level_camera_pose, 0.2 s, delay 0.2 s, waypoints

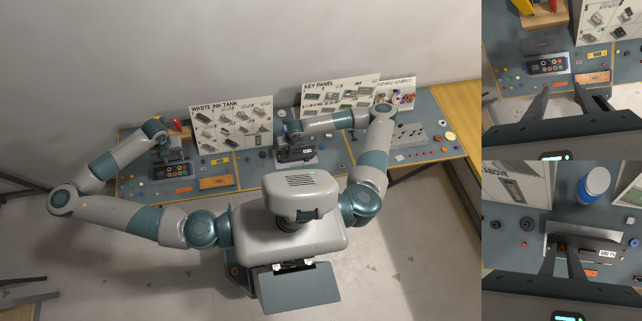R 232 1190 531, 0 100 0, 99 0 16, 24. L -304 1004 418, 0 100 1, 98 0 18, 62. Base. Camera 1265, -1 92 38, 100 1 0
R558798383500600500599500516024 L424751355500600501598500518062 B500500500

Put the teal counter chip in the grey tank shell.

R558796383500600500599500516024 L424751355500600501599500517062
